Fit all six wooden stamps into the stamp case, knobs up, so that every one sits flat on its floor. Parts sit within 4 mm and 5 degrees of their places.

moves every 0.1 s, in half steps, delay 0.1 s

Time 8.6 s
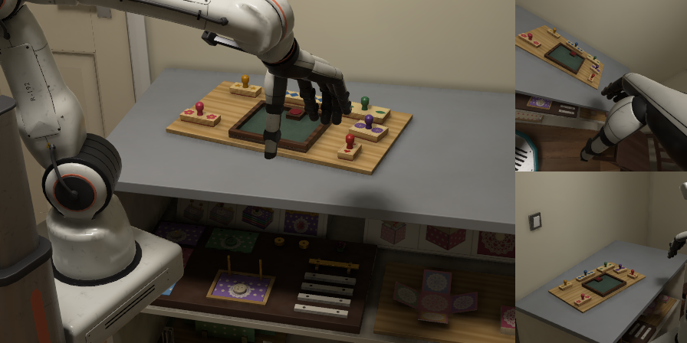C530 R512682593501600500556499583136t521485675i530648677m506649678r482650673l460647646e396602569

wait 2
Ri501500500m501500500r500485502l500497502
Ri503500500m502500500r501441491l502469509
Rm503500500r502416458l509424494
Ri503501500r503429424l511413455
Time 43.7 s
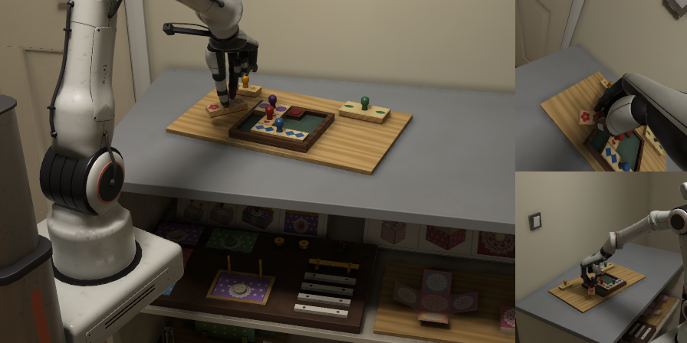C530 R477715705501600499507501600009t521552677i531584678m506581675r486557587l470556578e433604592

R527498488499464502500
R525498488501464503500
R527498488502464501500
R525500488500464500500
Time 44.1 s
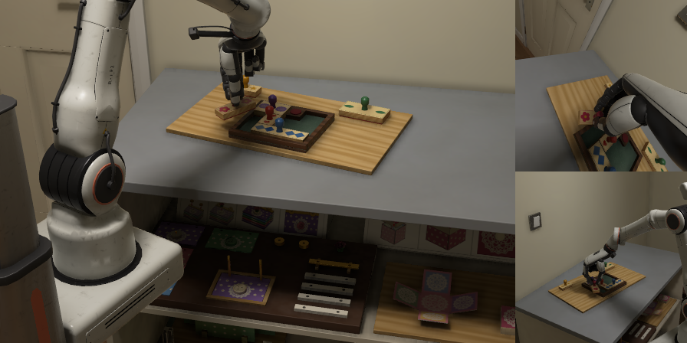C530 R482715702501600500479500598009t521552677i531584678m506581675r486557587l470556578e440607596

R525500488497466501500
R527500488497466501500
R525502489497466501500
R521506488497472501500
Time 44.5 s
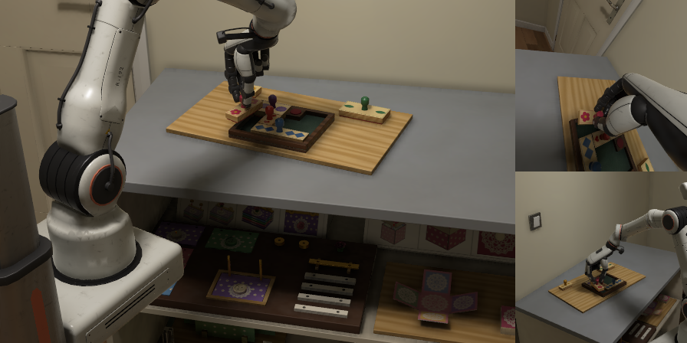C530 R488715700501600500454501589009t521552677i531584678m506581675r486557587l470556578e447611601

R513508492499480502500
R508504494500490500500
R503500497498496499500
hold
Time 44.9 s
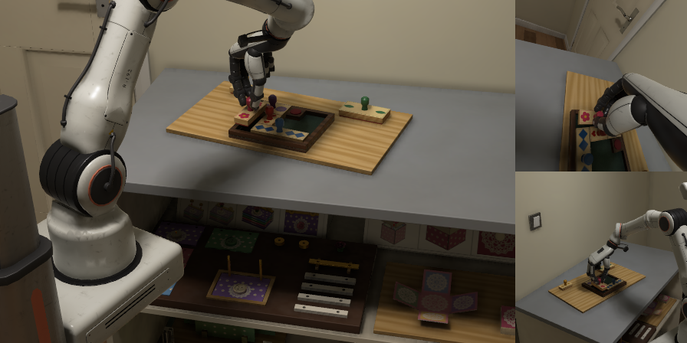C530 R491716699501600500443501582009t521552677i531584678m506581675r486557587l470556578e450613604

hold
hold
hold
R501500503494496500500
R502502505487494500500
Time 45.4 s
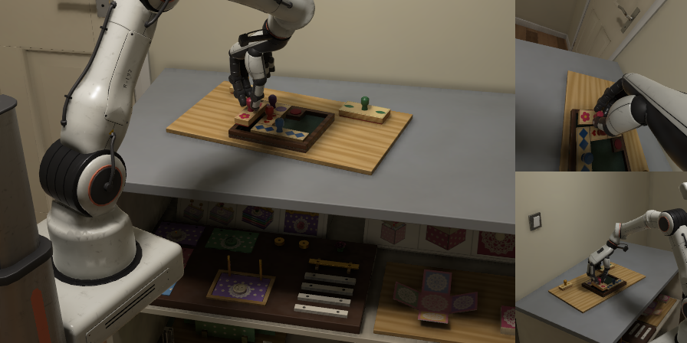C530 R491717699501600498443502582009t521552677i531584678m506581675r486557587l470556578e450614605

R501504504490496499500
hold
R499496497
hold
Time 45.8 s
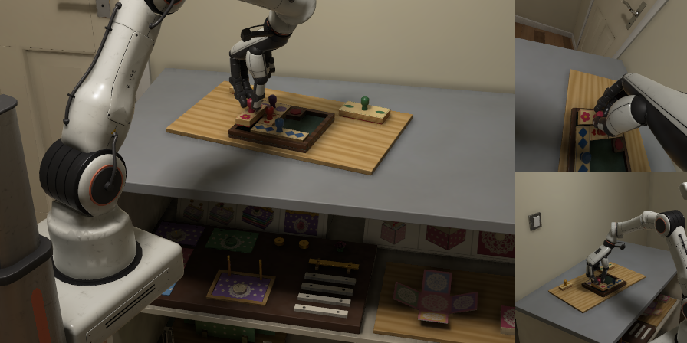C530 R491717700501600492441507580009t521552677i531584678m506581675r486557587l470556578e451615607

hold
hold
R499498497502498501500
hold
R499502496502498501500
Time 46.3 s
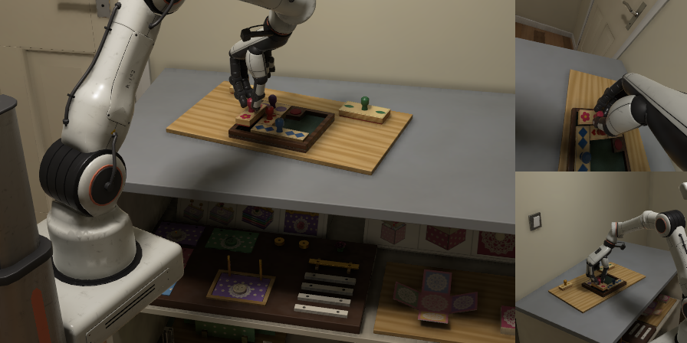C530 R491717700501600493440506580009t521552677i531584678m506581675r486557587l470556578e451615607

R499506496
R499510497
R501510498
R499510497
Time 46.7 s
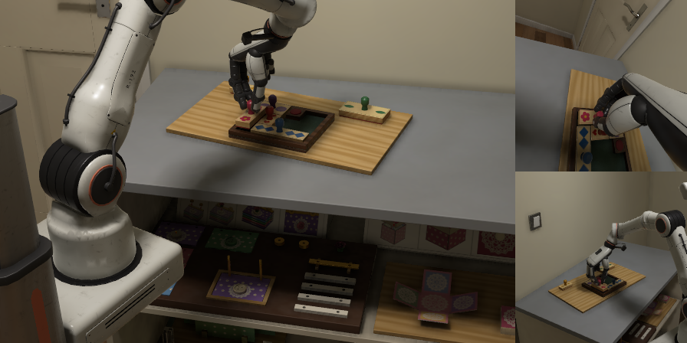C530 R491719700501600494439506579009t521552677i531584678m506581675r486557587l470556578e452616607

R499508497
R498510499
R499510497
R499508497
